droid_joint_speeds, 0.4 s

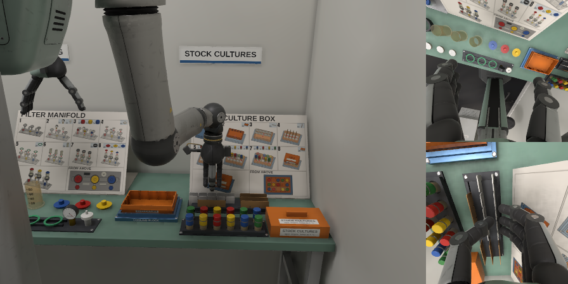R joints 6 4 23 85 36 -93 -47, 432 -451 71, -1 0 -100, 98 -21 -1, 8, tips 0 -14 145, 23 12 147, 0 12 147, -23 12 147. L joints 100 12 -106 99 -75 7 -94, 485 13 334, 0 0 -100, 0 -100 0, 126, tips 0 76 145, 23 -74 147, 0 -74 147, -23 -74 147. Torso joints 930. Base. Camera -487 -269 529, 93 -18 -32, -19 -98 1

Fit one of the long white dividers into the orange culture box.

[0.04, -0.07, 0.10, -0.14, -0.06, 0.16, -0.04, 0.94, 0.000, 0.000, 0.000, 0.000, 0.000, 0.000, 0.000, 0.000, 0.000, 0.000, 0.000, 0.000, 0.00, 0.00, 0.00, 0.00, 0.00, 0.00, 0.00, 0.00, 0.000, 0.000, 0.000, 0.000, 0.000, 0.000, 0.000, 0.000, 0.000, 0.000, 0.000, 0.000, 0.000, 0.000, 0.000, 0.000]
